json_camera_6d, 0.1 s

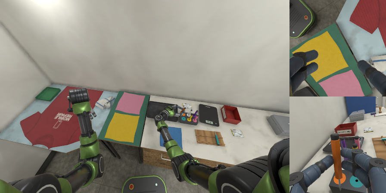R 315 117 918, 97 -3 26, 16 84 -52, 10, tips 0 -15 145, 12 13 147, -12 12 146. L -365 108 727, 0 66 75, -71 -53 46, 66, tips 0 42 145, 12 -41 146, -12 -41 146. Base. Camera 1771, 0 -65 -76
{"right": {"position": [0.315, 0.117, 0.918], "rotation": [0.198, -0.548, -0.813, 0.163, 0.836, -0.524], "gripper": 0.010, "thumb": [0.000, -0.015, 0.145], "index": [0.012, 0.013, 0.147], "middle": [-0.012, 0.012, 0.146]}, "left": {"position": [-0.365, 0.108, 0.727], "rotation": [-0.706, 0.533, -0.467, -0.708, -0.532, 0.464], "gripper": 0.066, "thumb": [0.000, 0.042, 0.145], "index": [0.012, -0.041, 0.146], "middle": [-0.012, -0.041, 0.146]}, "base": [0.000, 0.000, 0.000]}

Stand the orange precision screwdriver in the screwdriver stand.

{"right": {"position": [0.343, 0.109, 0.940], "rotation": [0.085, -0.657, -0.749, 0.308, 0.732, -0.607], "gripper": 0.000, "thumb": [0.000, -0.008, 0.142], "index": [0.012, 0.006, 0.144], "middle": [-0.012, 0.006, 0.145]}, "left": {"position": [-0.365, 0.108, 0.726], "rotation": [-0.706, 0.532, -0.467, -0.708, -0.532, 0.463], "gripper": 0.066, "thumb": [0.000, 0.042, 0.145], "index": [0.012, -0.041, 0.146], "middle": [-0.012, -0.041, 0.146]}, "base": [0.000, 0.000, 0.000]}
